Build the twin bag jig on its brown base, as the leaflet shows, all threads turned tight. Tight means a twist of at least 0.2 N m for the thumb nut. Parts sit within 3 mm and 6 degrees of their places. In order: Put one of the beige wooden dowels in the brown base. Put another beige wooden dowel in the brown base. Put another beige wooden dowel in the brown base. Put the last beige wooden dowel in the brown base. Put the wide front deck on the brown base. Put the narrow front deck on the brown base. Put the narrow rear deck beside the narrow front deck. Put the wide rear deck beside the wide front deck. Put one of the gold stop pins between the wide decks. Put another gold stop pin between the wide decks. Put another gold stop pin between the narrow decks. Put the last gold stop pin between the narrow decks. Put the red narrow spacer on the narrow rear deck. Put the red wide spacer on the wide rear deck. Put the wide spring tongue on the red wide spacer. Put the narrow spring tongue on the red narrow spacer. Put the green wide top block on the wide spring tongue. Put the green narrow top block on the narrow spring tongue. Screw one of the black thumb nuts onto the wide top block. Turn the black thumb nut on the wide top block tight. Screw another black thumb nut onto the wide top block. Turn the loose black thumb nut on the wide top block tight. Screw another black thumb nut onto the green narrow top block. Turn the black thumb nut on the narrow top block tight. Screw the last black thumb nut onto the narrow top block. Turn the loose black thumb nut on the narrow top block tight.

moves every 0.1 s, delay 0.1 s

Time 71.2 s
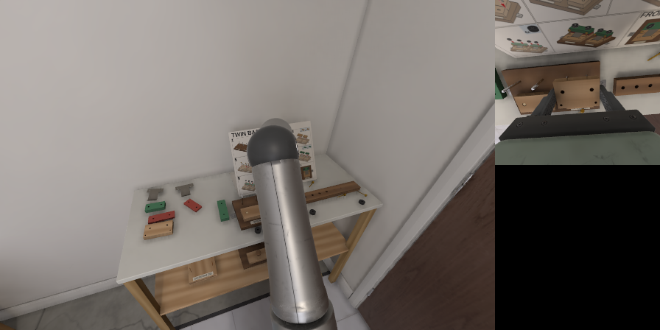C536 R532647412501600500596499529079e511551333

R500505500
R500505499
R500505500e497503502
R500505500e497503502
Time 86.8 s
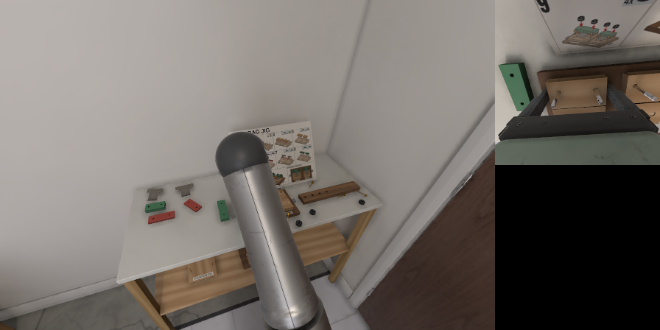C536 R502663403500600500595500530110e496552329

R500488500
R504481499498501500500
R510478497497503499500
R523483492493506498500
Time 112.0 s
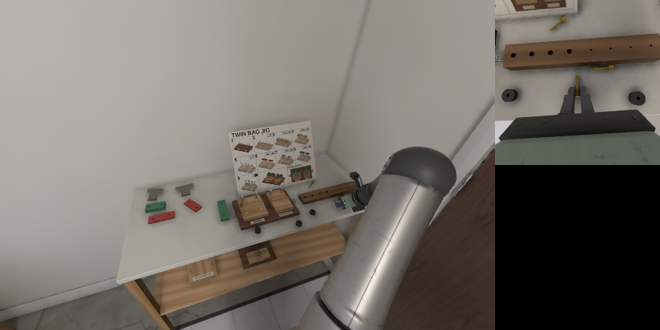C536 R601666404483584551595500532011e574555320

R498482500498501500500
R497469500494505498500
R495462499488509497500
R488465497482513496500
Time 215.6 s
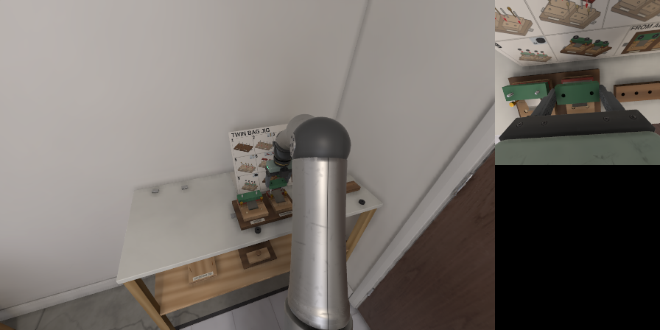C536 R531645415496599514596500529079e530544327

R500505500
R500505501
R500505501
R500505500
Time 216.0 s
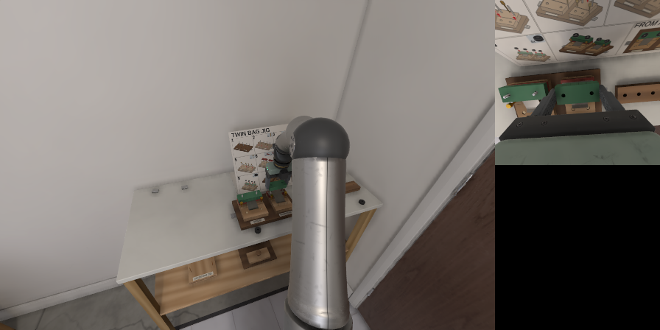C536 R531647415496599514596500529079e530545328

R500505500
R500505500
R500505500
R500505500
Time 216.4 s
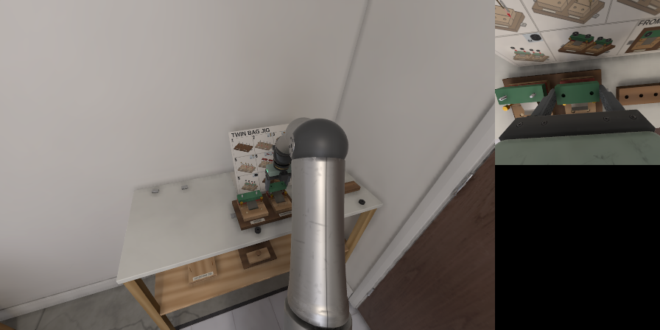C536 R531650415496599514596500529079e530546329

R500505500
R500505500
R500505500
R500505500
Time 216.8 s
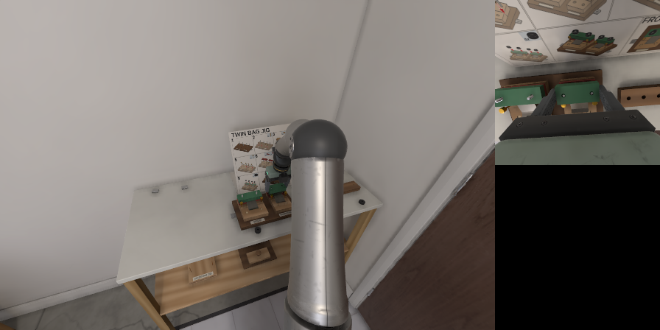C536 R531652415496599514596500529079e531547330

R500505500
R500505500
R500505500
R500504500
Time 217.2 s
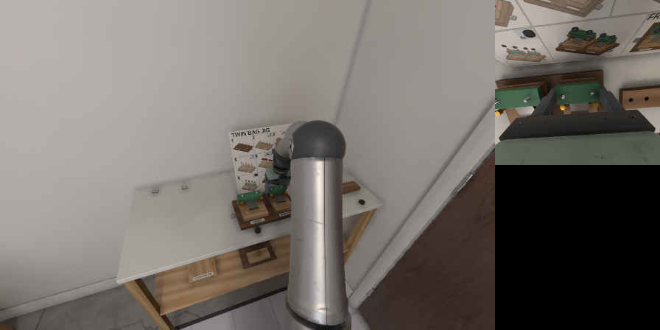C536 R531655415496599514596500529079e531547331

R500503500
hold
hold
R500500500
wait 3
R500500500500500500511
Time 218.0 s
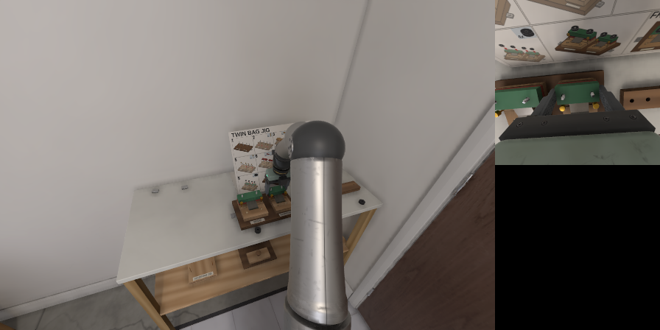C536 R531655415496599514596500529079e531547331

hold
hold
hold
R500498500
R500493500
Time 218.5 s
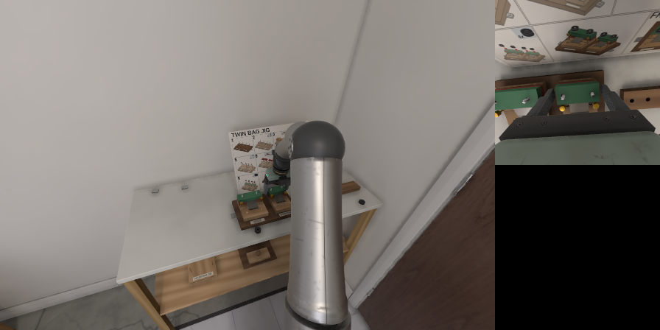C536 R531655415496599514596500529090e531547331

R502488496
R507485487499500500500
R513486477498500499500
R519493465496500499500
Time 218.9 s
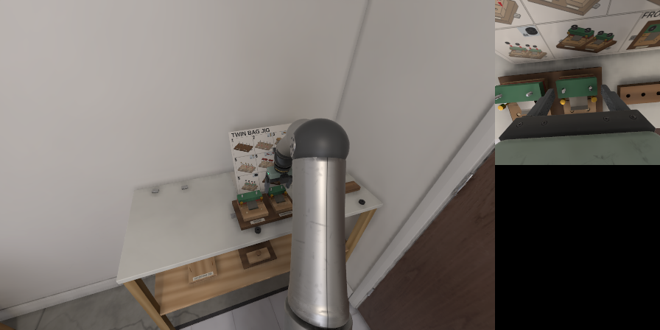C536 R534649409496599513596500529090e531543325

R523499457495499499500
R525502455494499498500
R524506457494500498460
R522514460495500499460
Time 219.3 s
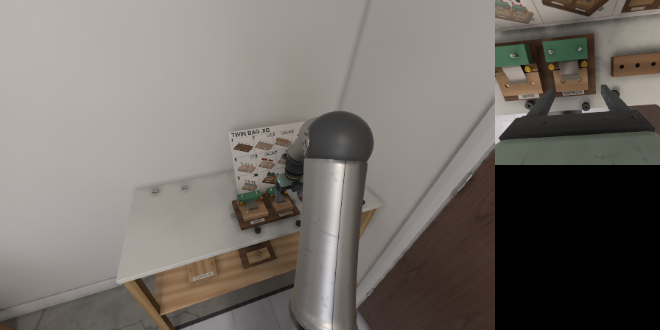C536 R544649392498600506596500529090e534536316

R519521466496500499460
R512522478497500499500
R506518489
R503509495
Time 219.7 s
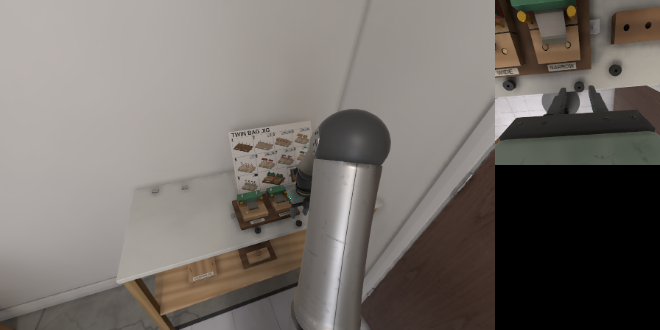C536 R551658379500600501596500529042e537537316

hold
hold
hold
R500505501
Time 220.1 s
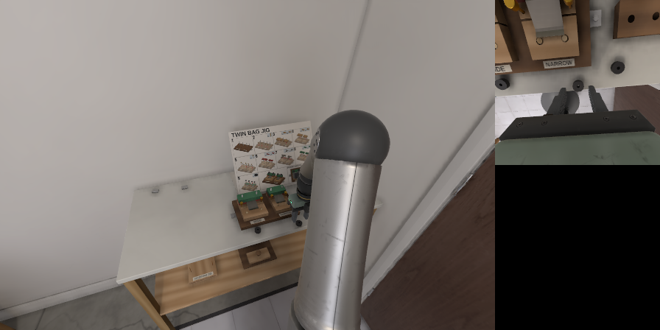C536 R551659379500600501596500529042e537537316

R501511500
R501515500
R500516500
R500513500
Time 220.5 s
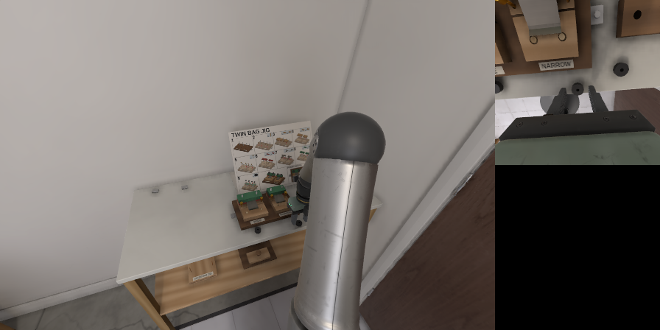C536 R551665379500600501596500529042e538539320

R500508500
hold
hold
R500500500500500500472
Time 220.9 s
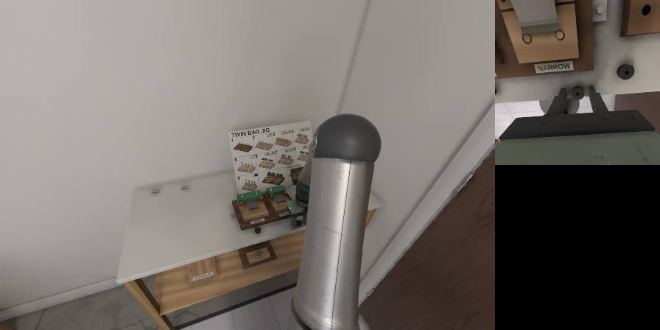C536 R551667379500600501596500529042e538540321

hold
hold
hold
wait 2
R500492500
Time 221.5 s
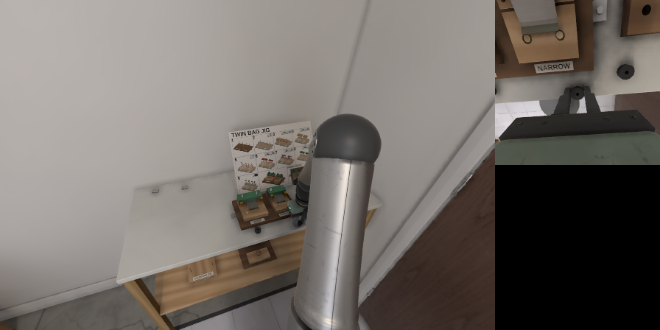C536 R551667379500600500596500529025e538540321

R498482501
R491470504
R482462507
R472463511
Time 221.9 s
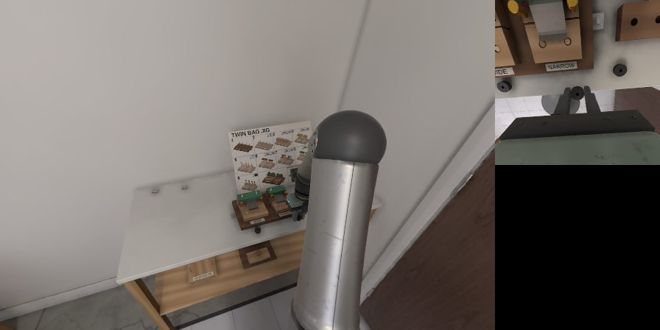C536 R547655380500600501596500529025e534535314

R465470514
R460478517
R456484519
R454492520
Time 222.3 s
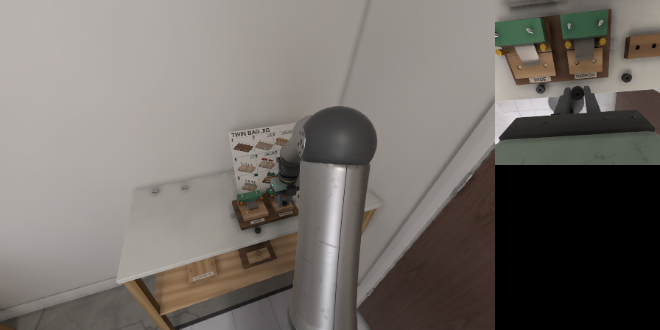C536 R527644389500600501596500529025e528534313

R453496519
R453499519
R453500520
R454501519
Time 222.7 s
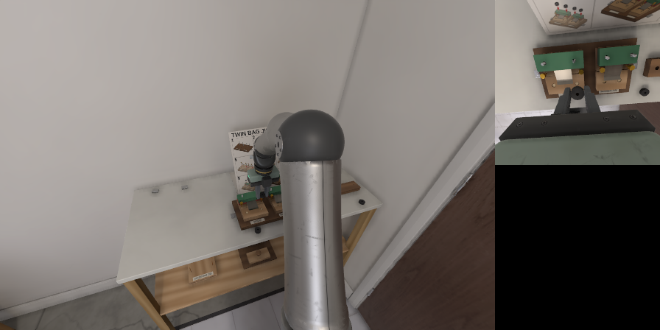C536 R506643398500600500596500529025e520538319

R457501518501501500500
R468502513
R480504508
R491503503
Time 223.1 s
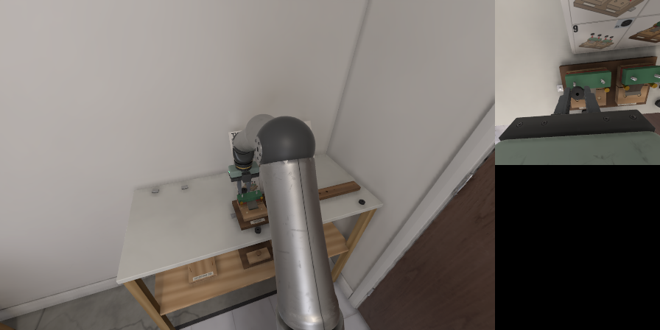C536 R494644403500600501596500529025e514543325

hold
hold
hold
hold
R500501500
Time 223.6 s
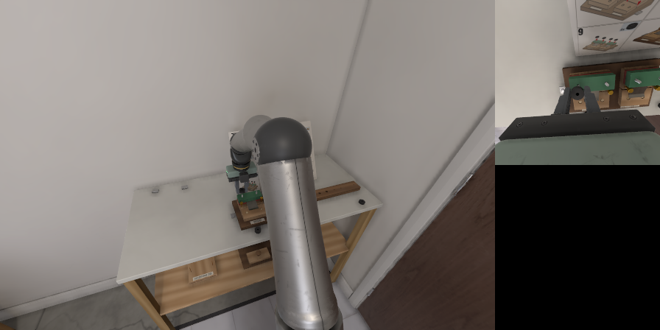C536 R494644403500600501596500529025e513543325

R500502500
R501504500
R501505500
R500505500
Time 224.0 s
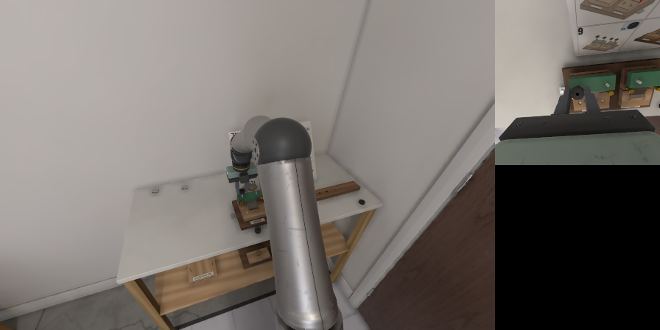C536 R494646403500600501596500529025e513544325

R500504500
R500505500
R500505500
R500505500
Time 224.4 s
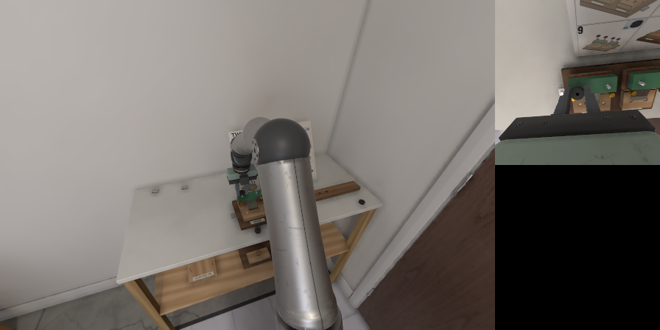C536 R494648403500600501596500529025e513544326

R500504499
R500506500
R500505500
R500503500
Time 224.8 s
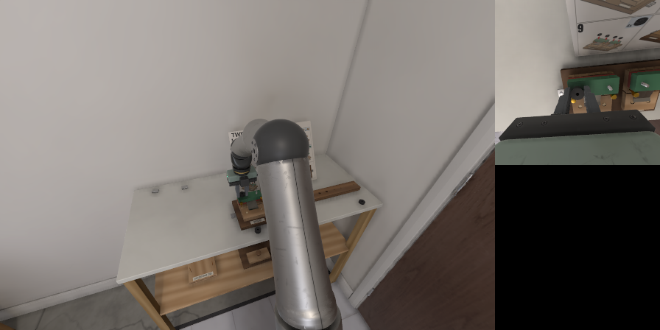C536 R494650403500600501596500529025e513545327

R499502500
hold
hold
R499501500500524501500
R500501501500549501500
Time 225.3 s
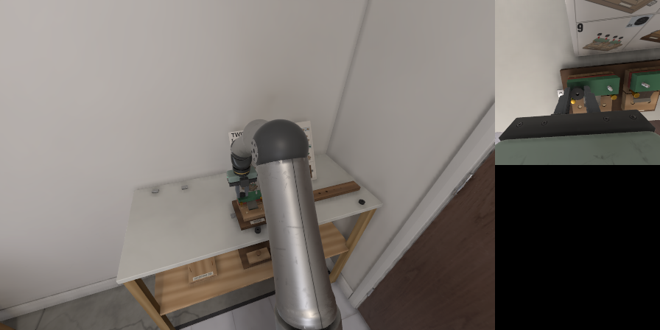C536 R494650403500600501599500514025e512545327

R500501501500557501500
R499500501500557501500
R499500500500557501500
R499500501500558501500
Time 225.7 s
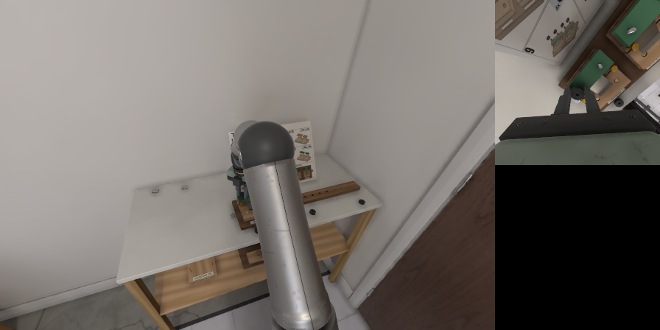C536 R494650403500600501566501425025e505545325

R499500501500558500500
R499500501500557500500
R499501501501557501500
R499501501501558501500
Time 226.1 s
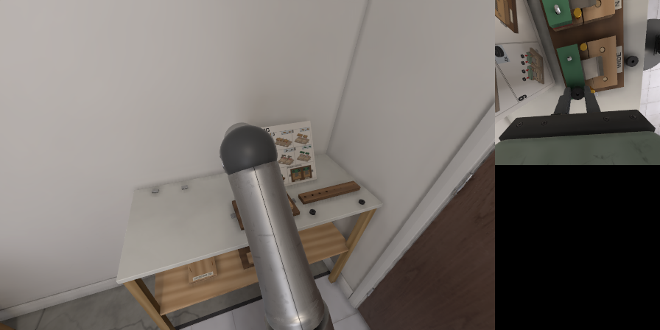C536 R494650402500600501495501400025e498547324

R499500501500558500500
R499500501500557500500
R499500501500557501500
R499500501500553501500
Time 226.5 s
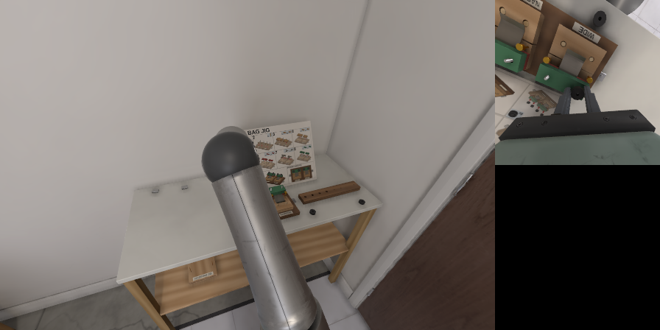C536 R494650402500600500414500449025e490549323

R499500501501533500500
R499500501501511500500
R500500501500502500500
hold
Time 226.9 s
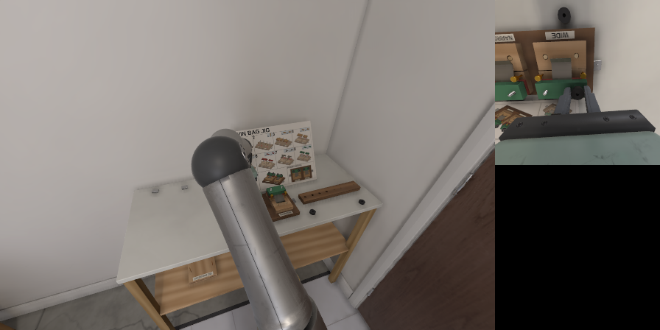C536 R494650402500600500406500466025e487550322

hold
R500500501500500500510
R500500501500500500509
hold
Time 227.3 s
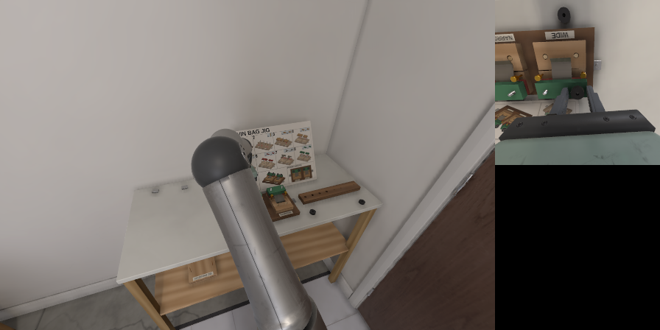C536 R494650402500600500406500466035e487550322

R500500500
R500500500500496500500
R500500500500476500500
R500500500500455500500
R500500500500445500500
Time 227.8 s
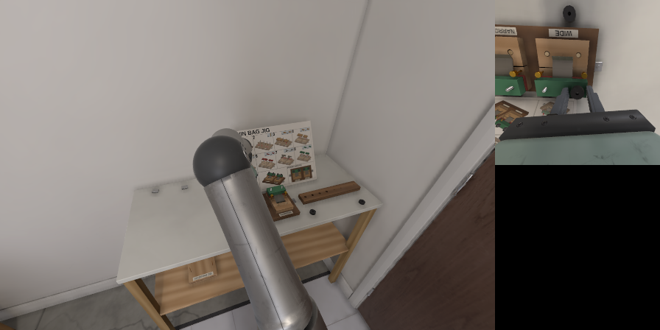C536 R494650402500600500418500443034e490549323

R500500501501444500500
R500500500501444500500
R500500500500444499500
R500500500500444499500
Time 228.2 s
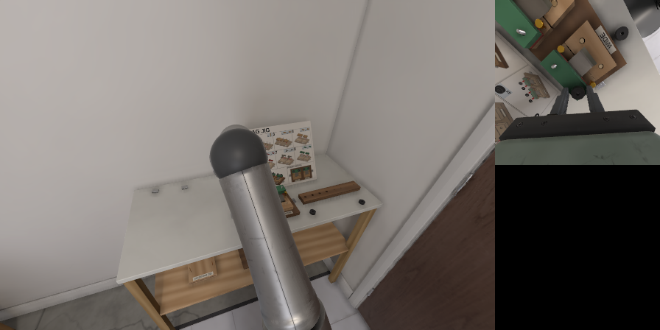C536 R494650403500600501502501400034e498547324

R500500500500444500500
R500499500500444500500
R500500501500444500500
R500500500500444500500
